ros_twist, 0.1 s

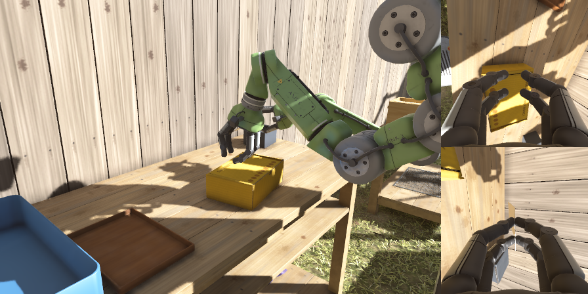R 572 -201 172, 94 -1 -33, 33 0 94, 0, tips 18 -4 146, 18 7 146, -18 7 146, -18 -5 146. L 473 130 165, 34 1 -94, 94 3 34, 20, tips 19 18 146, 18 -18 147, -18 -18 147, -18 18 146. Base. Camera 30 887 480, 51 -80 -32, -84 -54 0

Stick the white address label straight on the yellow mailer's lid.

right_twist: {linear: {x: -0.103, y: 0.226, z: -0.021}, angular: {x: 0.00, y: -0.08, z: 0.06}}
right_gripper: {position: 0.000}
right_thumb: {thumb_x: 0.000, thumb_y: 0.000, thumb_z: 0.000}
right_index: {index_x: 0.000, index_y: 0.000, index_z: 0.000}
right_middle: {middle_x: 0.000, middle_y: 0.000, middle_z: 0.000}
right_ring: {ring_x: 0.000, ring_y: 0.000, ring_z: 0.000}
left_twist: {linear: {x: 0.000, y: 0.000, z: 0.000}, angular: {x: 0.00, y: 0.00, z: 0.00}}
left_gripper: {position: 0.021}
left_thumb: {thumb_x: 0.000, thumb_y: 0.000, thumb_z: 0.000}
left_index: {index_x: 0.000, index_y: 0.000, index_z: 0.000}
left_middle: {middle_x: 0.000, middle_y: 0.000, middle_z: 0.000}
left_ring: {ring_x: 0.000, ring_y: 0.000, ring_z: 0.000}
cmd_vel: {linear: {x: 0.000, y: 0.000}, angular: {z: 0.00}}
